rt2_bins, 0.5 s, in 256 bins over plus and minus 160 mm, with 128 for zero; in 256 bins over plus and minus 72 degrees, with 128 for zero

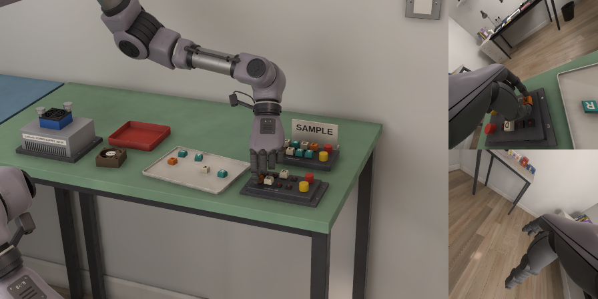R 592 -425 190, 0 0 -100, 100 0 0, 96, tips 15 -12 123, 26 105 124, 5 106 125, -16 106 122, -40 102 103. L 428 379 39, 0 0 -100, -45 89 0, 8, tips 14 -30 124, 22 -60 126, 5 -45 63, -12 -43 55, -28 -40 51. Base. Camera 1190 -923 860, -49 75 -45, 84 54 -3

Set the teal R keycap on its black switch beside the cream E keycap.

0 128 128 128 128 128 128 0 128 128 128 128 128 128 128 128 128 128 128 128 128 128 128 128 128 132 128 128 128 219 129 130 128 128 124 128 128 128 133 128 129 132 128 129 132 128 128 128
